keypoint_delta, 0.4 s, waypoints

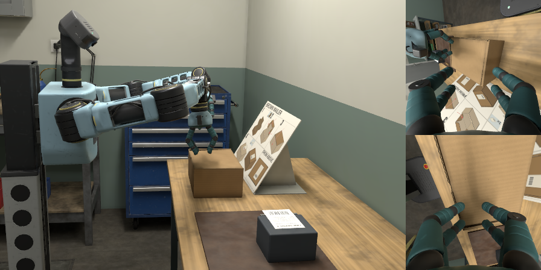R 10 388 1433, 11 99 -8, 99 -11 -3, 28, tips 19 -22 131, 19 22 131, -19 24 131, -19 -23 131. L 20 331 1654, 10 70 -71, -12 72 69, 67, tips 19 41 131, 19 -42 131, -19 -42 131, -19 42 131. Base. Camera 538, 1 23 97, 100 -3 0

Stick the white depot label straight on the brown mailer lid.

R545507430550490459517478442t500504499i500494499m500493499r500507499 L501500499503479481496522522t500490499i500514499m500514499r500487499 B500500500
